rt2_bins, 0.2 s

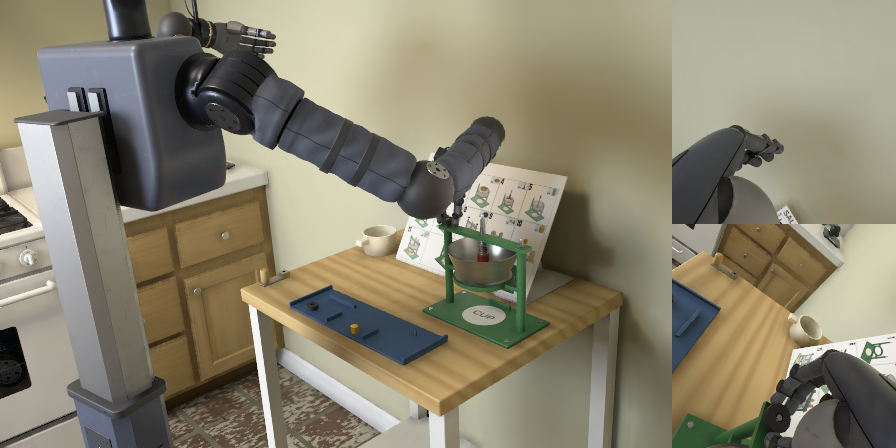R 548 -326 209, -1 -1 -100, 36 93 -1, 22, tips 13 28 124, 24 65 125, 6 65 125, -10 41 66, -22 39 59. L 517 116 610, 59 -79 -19, -77 -62 16, 96, tips 15 12 123, 21 -106 124, 4 -106 125, -13 -107 122, -28 -104 102. Base. Camera -670 -989 693, 74 59 -33, 60 -79 -8

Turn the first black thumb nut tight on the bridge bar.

0 128 128 128 129 128 52 243 129 136 125 128 124 126 128 124 127 128 128 127 129 128 127 128 128 128 128 128 128 0 128 128 128 128 128 128 128 128 128 128 128 128 128 128 128 128 128 128
